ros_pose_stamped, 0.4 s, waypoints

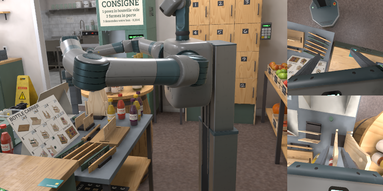R 524 -703 221, 0 0 -100, -37 -93 0, 50. L 544 119 359, 0 0 -100, 0 100 0, 128. Base. Camera 383 1298 724, -10 -96 -28, -99 12 -5
right_pose: {position: {x: 0.5240, y: -0.7028, z: 0.2213}, orientation: {x: 0.982, y: -0.188, z: -0.002, w: 0.000}}
right_gripper: {position: 0.0500}
left_pose: {position: {x: 0.5440, y: 0.1186, z: 0.3592}, orientation: {x: 0.000, y: -1.000, z: -0.001, w: 0.001}}
left_gripper: {position: 0.1280}
base: {forward: 0.0000, left: 0.0000, turn_left: 0.000}

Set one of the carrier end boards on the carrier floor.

right_pose: {position: {x: 0.5239, y: -0.7021, z: 0.2046}, orientation: {x: 0.982, y: -0.189, z: 0.000, w: -0.001}}
left_pose: {position: {x: 0.5441, y: 0.1177, z: 0.3588}, orientation: {x: 0.000, y: -1.000, z: -0.001, w: 0.001}}
base: {forward: 0.0006, left: -0.0003, turn_left: 0.000}
